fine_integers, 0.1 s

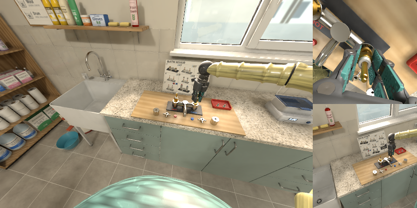R 777 -186 126, -1 -1 -100, 37 -93 0, 27. Base. Camera 133 13 611, 74 12 -66, 16 -99 0
77687,-18559,12630,30777,5972,-123,2692,0,0,0

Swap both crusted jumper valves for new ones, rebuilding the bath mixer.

77664,-18664,12076,31113,4011,-134,0,0,4,-2
